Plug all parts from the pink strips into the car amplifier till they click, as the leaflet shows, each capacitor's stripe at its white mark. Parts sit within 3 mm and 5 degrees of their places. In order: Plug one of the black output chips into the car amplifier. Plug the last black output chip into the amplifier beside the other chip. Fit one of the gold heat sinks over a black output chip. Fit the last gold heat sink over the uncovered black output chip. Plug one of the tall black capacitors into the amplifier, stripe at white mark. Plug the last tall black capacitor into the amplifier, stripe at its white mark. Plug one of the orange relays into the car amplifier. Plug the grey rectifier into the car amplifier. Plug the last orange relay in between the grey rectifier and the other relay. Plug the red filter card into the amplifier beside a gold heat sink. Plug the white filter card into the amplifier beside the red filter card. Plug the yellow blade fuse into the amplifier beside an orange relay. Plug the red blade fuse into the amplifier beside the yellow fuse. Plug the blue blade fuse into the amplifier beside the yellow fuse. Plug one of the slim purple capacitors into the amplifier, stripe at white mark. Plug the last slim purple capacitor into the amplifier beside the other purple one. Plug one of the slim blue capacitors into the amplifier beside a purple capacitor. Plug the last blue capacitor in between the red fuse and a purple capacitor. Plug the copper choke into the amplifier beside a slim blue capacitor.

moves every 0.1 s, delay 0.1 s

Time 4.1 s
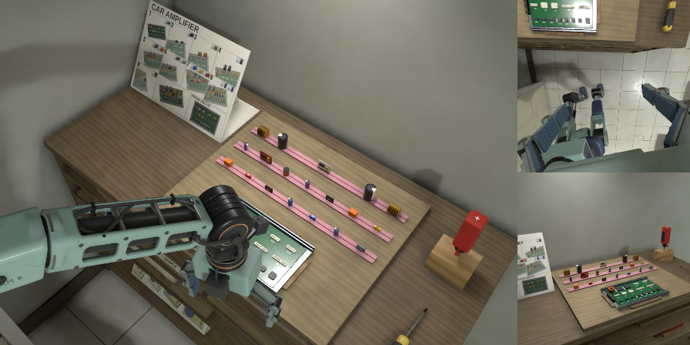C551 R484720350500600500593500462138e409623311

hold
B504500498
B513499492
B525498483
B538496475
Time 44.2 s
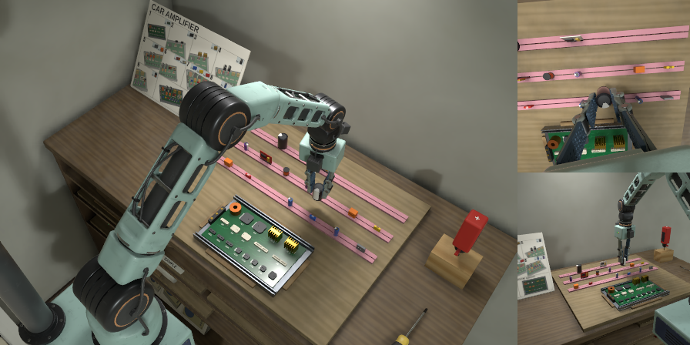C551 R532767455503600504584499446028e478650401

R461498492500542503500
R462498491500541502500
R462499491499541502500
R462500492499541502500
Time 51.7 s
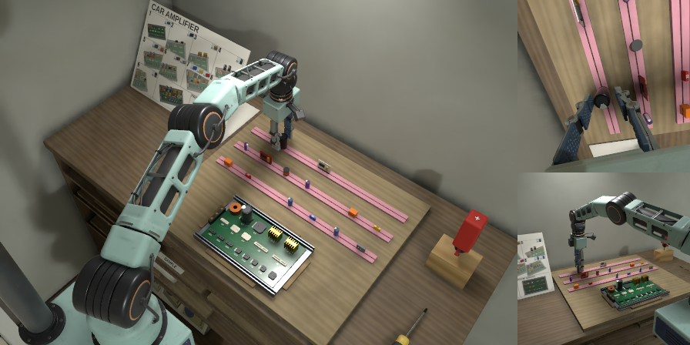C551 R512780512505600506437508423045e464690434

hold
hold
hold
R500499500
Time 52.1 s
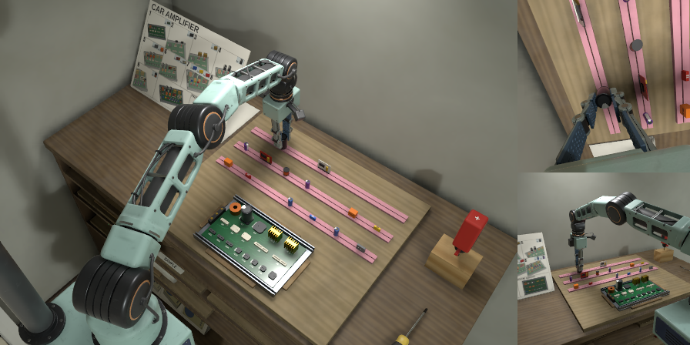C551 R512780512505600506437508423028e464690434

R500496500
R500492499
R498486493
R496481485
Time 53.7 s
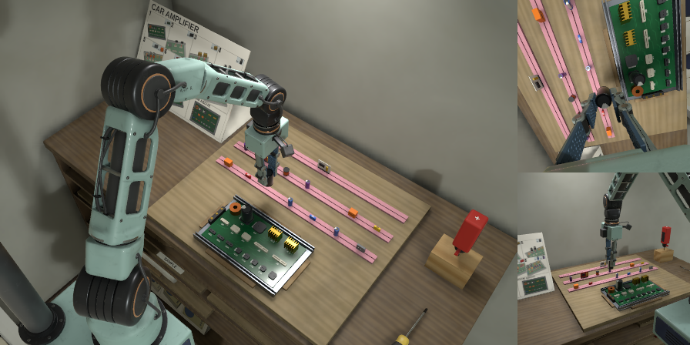C551 R500759457502600503437503423028e447639405

R491516458498500501500
R493525466
R496528479
R498523492
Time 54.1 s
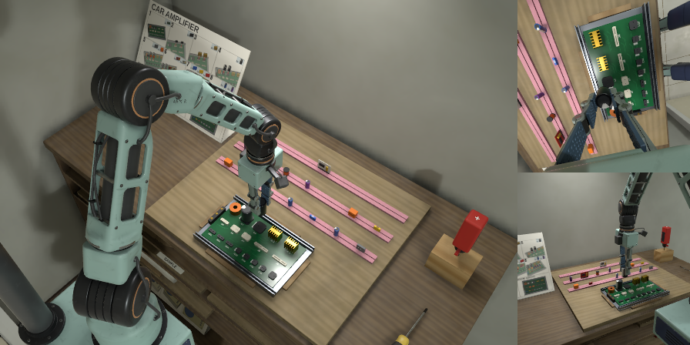C551 R496766439500600501437501423028e447634398

R500515499
R500509500
hold
hold
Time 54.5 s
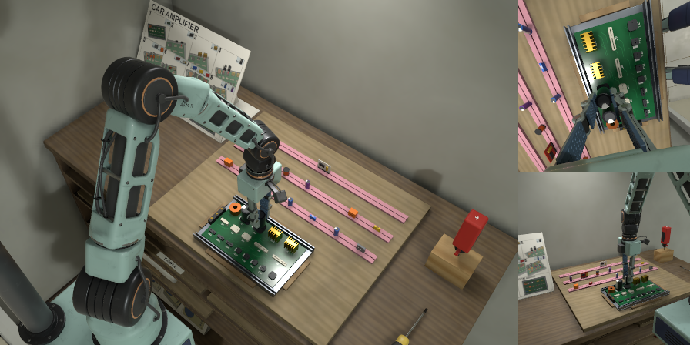C551 R496773436500600500437500422028e450637401

hold
hold
R500501501
R500502501
R500504500
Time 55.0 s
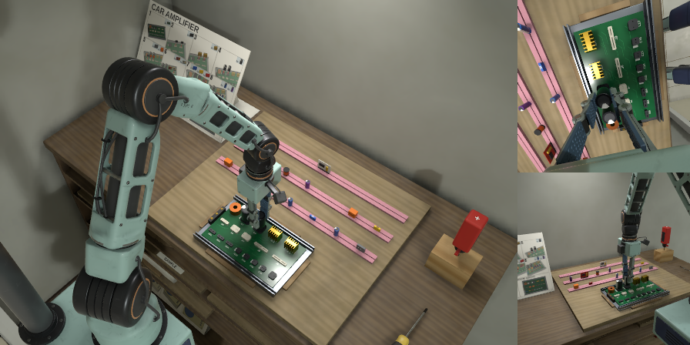C551 R496774437500600500437500423028e450637401

R500505500
R500505500
R500506500
R500507500
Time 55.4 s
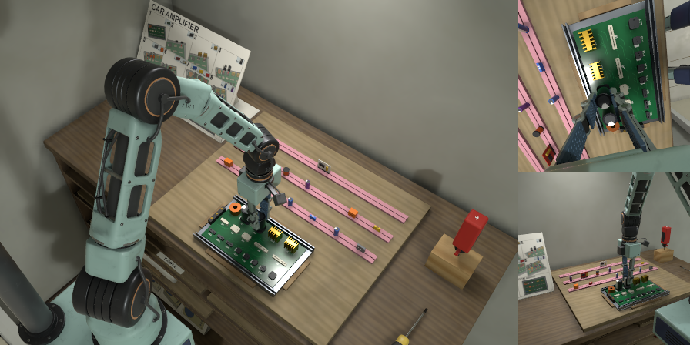C551 R496775437500600500437500423028e450638402

R500508500
R500507500
hold
R500503500
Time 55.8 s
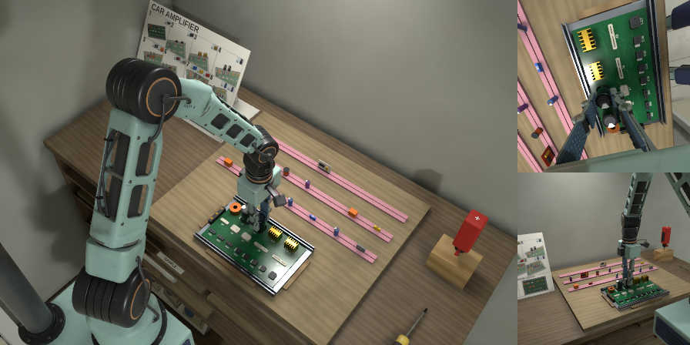C551 R496776437500600501437501423028e451638403

R500502500
hold
hold
R500502500500500501510
hold
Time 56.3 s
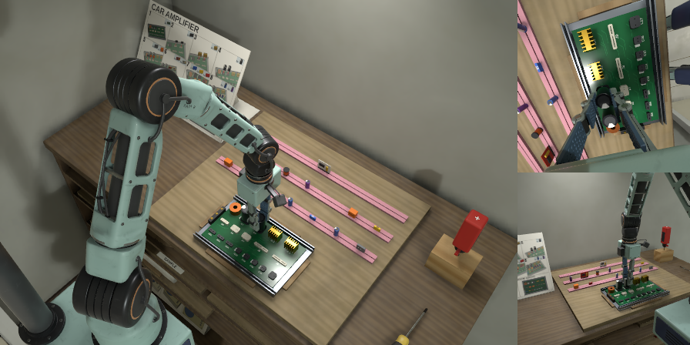C551 R496776437500600500437501423028e451638403

hold
hold
R500494500
R500485500
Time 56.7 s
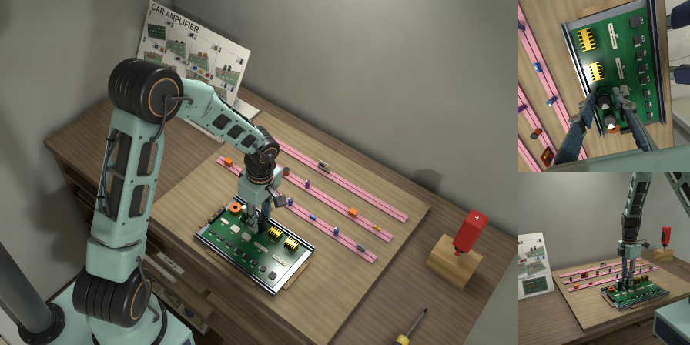C551 R496777437500600500437500423038e451639403

R504475501
R511466502
R523470504499500500492
R539484507
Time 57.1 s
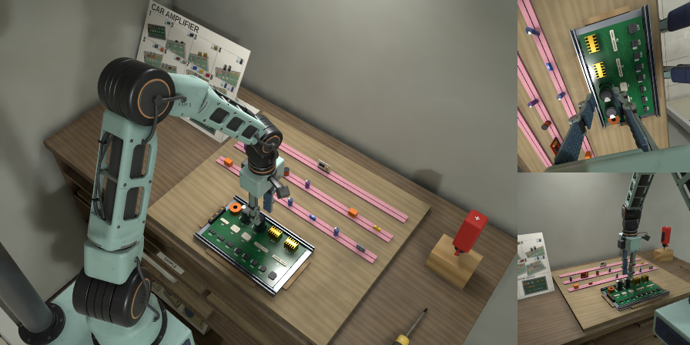C551 R498766437500600501437500423038e449635398

R550498509
R552505510
R551507509
R550508509
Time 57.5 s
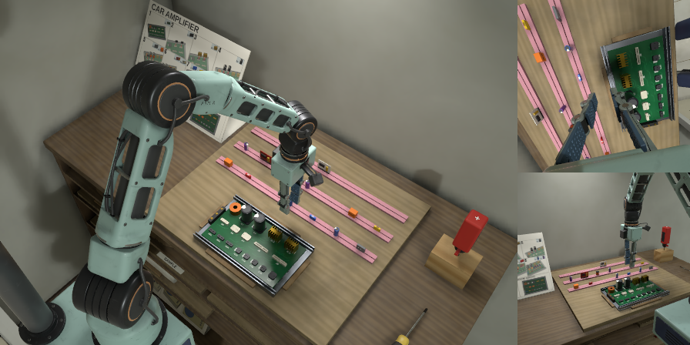C551 R518763441499600499437499423030e458641403

R550509509
R551511510
R549514510
R549517509
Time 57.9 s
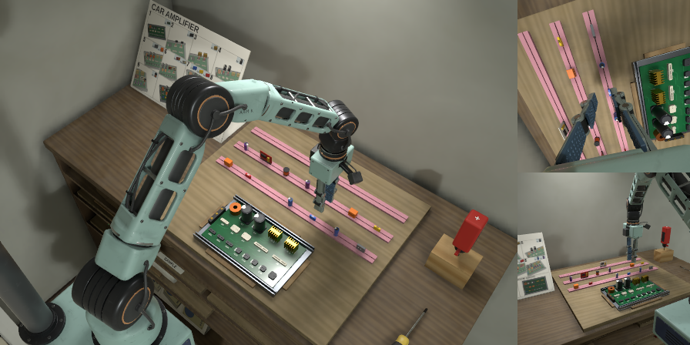C551 R540767445499600499437499423030e473654409

R541518507
R528518505
R515515504
R505511502
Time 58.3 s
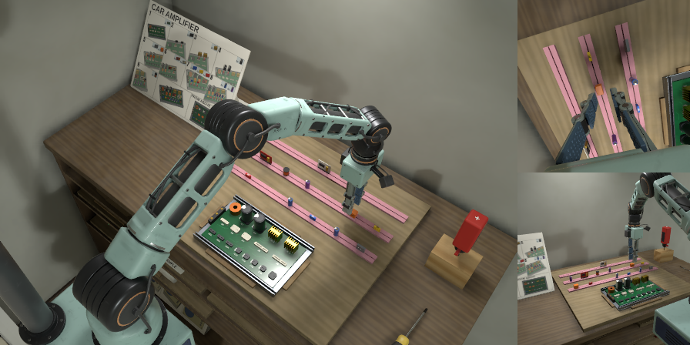C551 R557775448499600499437499423030e487670411

R501506501
hold
hold
hold
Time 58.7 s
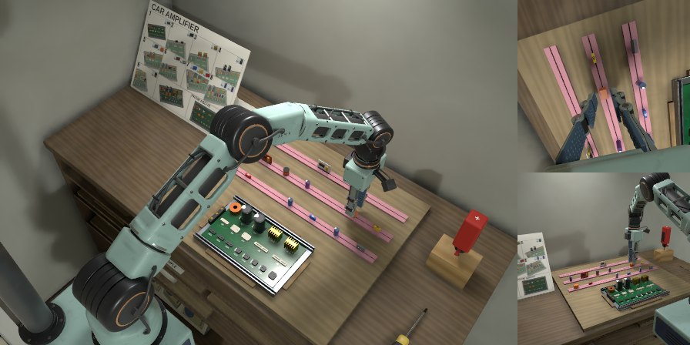C551 R559778449499600500437500423030e488672412

R499506500
R499512500
R500513500
R500509500
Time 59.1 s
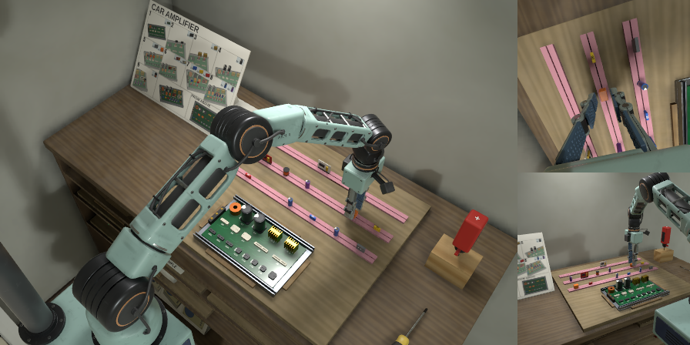C551 R559781449499600500437500423030e488673412

R500505500
hold
hold
R500500500500500500477
hold
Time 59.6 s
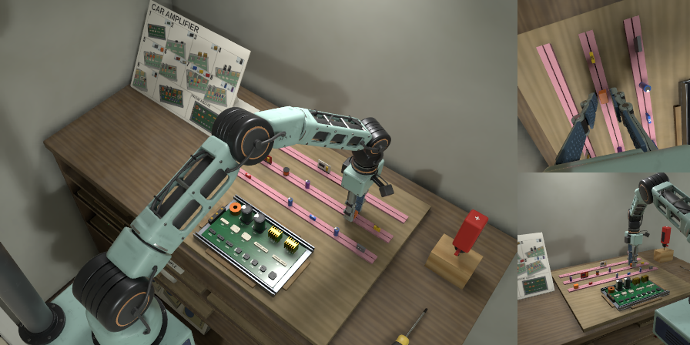C551 R559783449500600500437500423030e489674413

hold
hold
hold
hold
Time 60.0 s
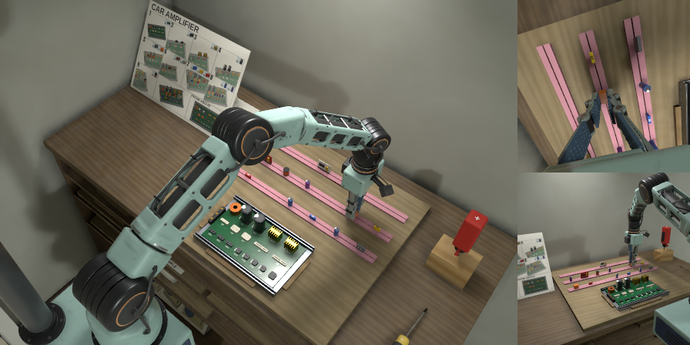C551 R559783449500600500437500423014e489674413

R500499500
R500495500
R499490499
R491484497
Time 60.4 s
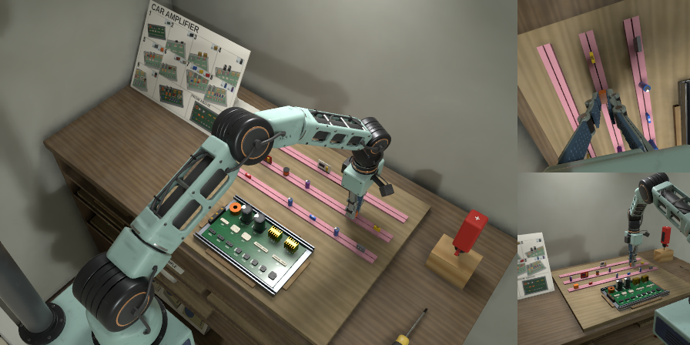C551 R559782449500600500437500423014e488674412

R480479495
R467477491
R457477488500500500500
R451479487
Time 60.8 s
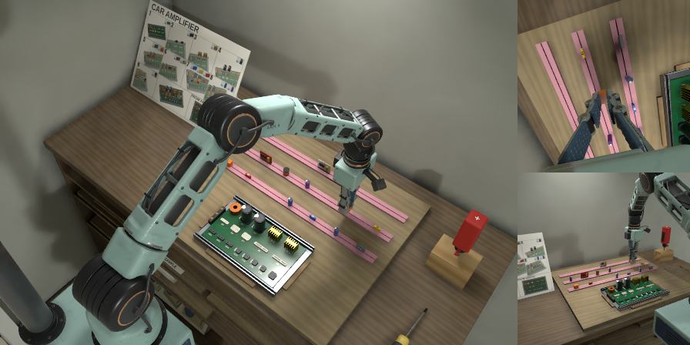C551 R550774447500600501437501423014e481662411

R449482486
R450486486e464470489
R449487486
R448490487
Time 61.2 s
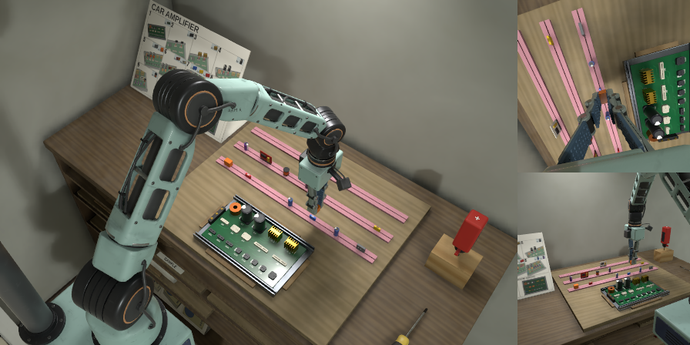C551 R529766440501600501437501423014e464645405

R448493486
R447497486
R448502486
R451512487
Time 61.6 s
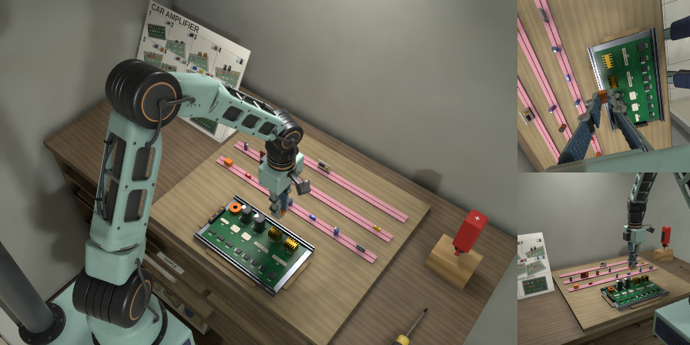C551 R505762434501600501437501423014e450634396

R458522489
R474527494
R489527497
R497520499
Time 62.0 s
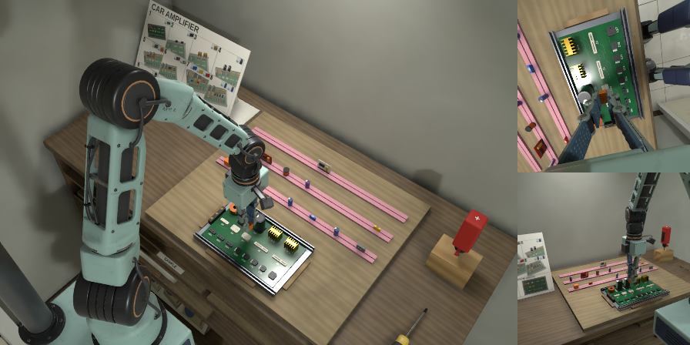C551 R488770429501600500437501423014e444632394

R499511500
hold
hold
hold
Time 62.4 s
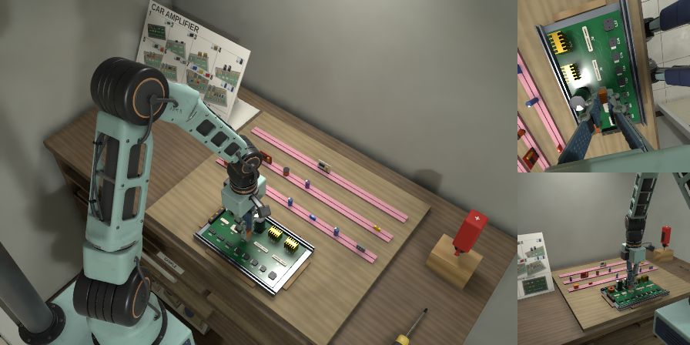C551 R487776429500600500437500423014e447634398

R500501500
R500502500
R500504500
R500505501
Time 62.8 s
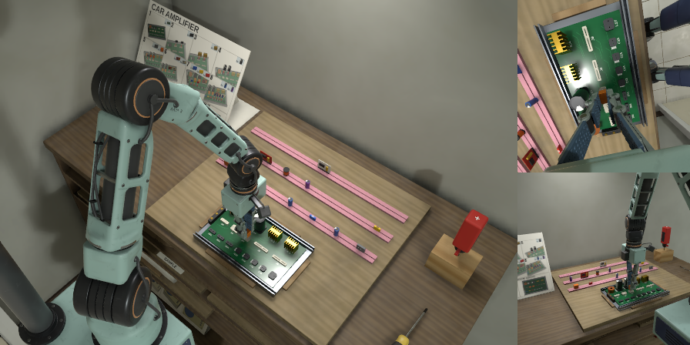C551 R487777429500600500437500423014e447635398

R500505501
R500506500
R500507500
R500508500
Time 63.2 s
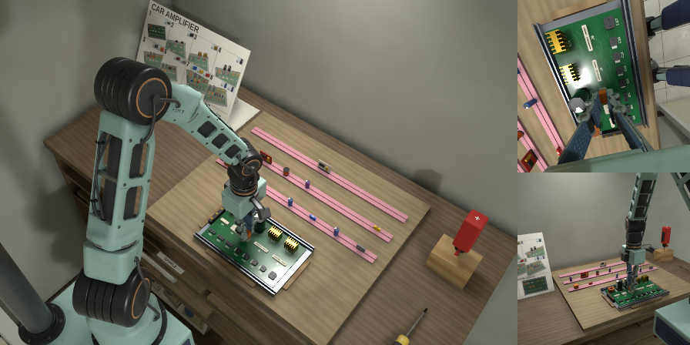C551 R487778429500600501437500423014e448635399

R500507500
hold
R500503500
R500501500
hold
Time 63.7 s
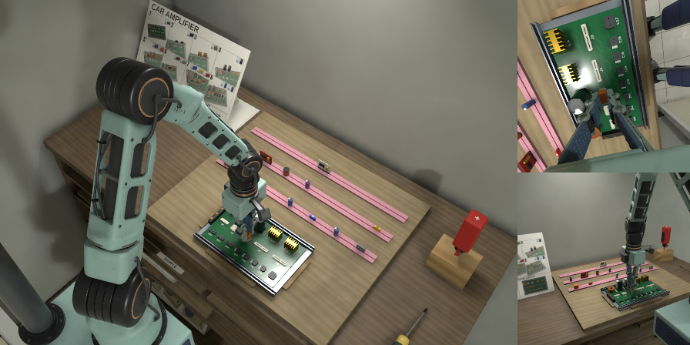C551 R487779429500600500437500423014e448636400

hold
R500501500500500500510
R500501500500500500508
hold
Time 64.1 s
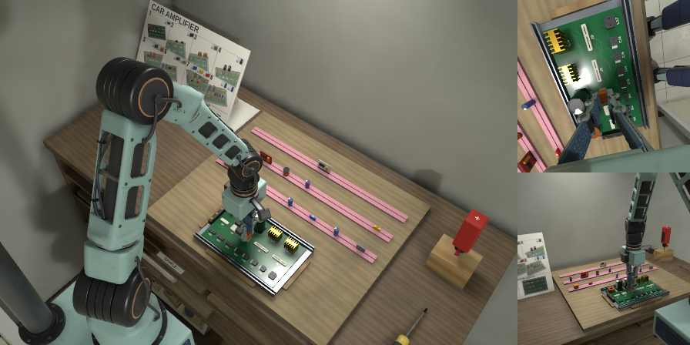C551 R487779429500600500437500423016e448636400

hold
R500495500
R500486500
R503475499
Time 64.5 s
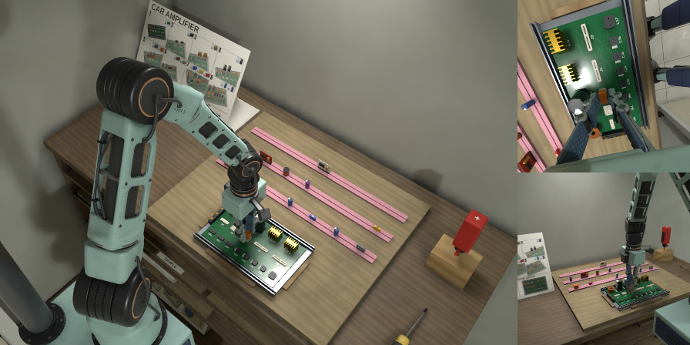C551 R487778429500600500437500423022e447635398

R509465499
R522468498
R538482495
R549494494
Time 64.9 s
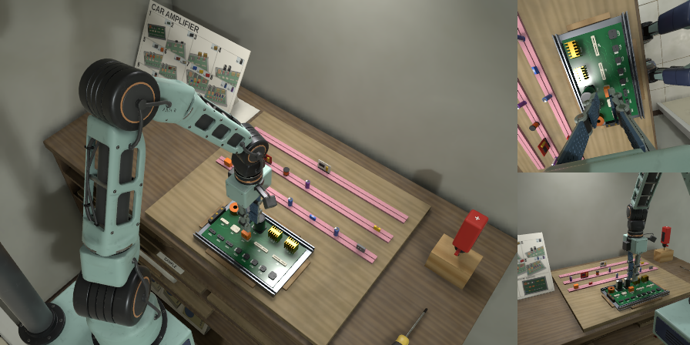C551 R492766429500600501437501423022e445631392

R551500494
R552502494
R552503495
R552505495
